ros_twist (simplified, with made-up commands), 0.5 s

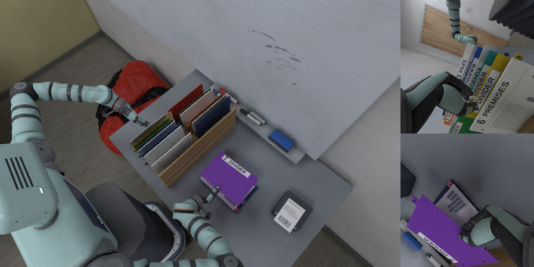R 481 -194 846, 100 4 -6, -6 -2 -100, 0, tips 14 33 104, 18 40 105, 4 42 104. L 438 227 946, 40 -31 -86, 0 94 -34, 15, tips 13 -26 104, 18 -53 106, 4 -53 105. Base. Camera 308 -381 1872, 26 37 -89, 73 -68 -8

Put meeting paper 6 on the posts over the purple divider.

right_twist: {linear: {x: -0.003, y: 0.005, z: -0.022}, angular: {x: 0.05, y: 0.04, z: -0.04}}
right_gripper: {position: 0.000}
right_thumb: {thumb_x: 0.000, thumb_y: 0.000, thumb_z: 0.000}
right_index: {index_x: 0.000, index_y: 0.000, index_z: 0.000}
right_middle: {middle_x: 0.000, middle_y: 0.000, middle_z: 0.000}
left_twist: {linear: {x: -0.002, y: -0.013, z: -0.058}, angular: {x: 0.00, y: 0.00, z: 0.00}}
left_gripper: {position: 0.015}
left_thumb: {thumb_x: 0.000, thumb_y: 0.000, thumb_z: 0.000}
left_index: {index_x: 0.000, index_y: 0.000, index_z: 0.000}
left_middle: {middle_x: 0.000, middle_y: 0.000, middle_z: 0.000}
cmd_vel: {linear: {x: 0.000, y: 0.000}, angular: {z: 0.000}}
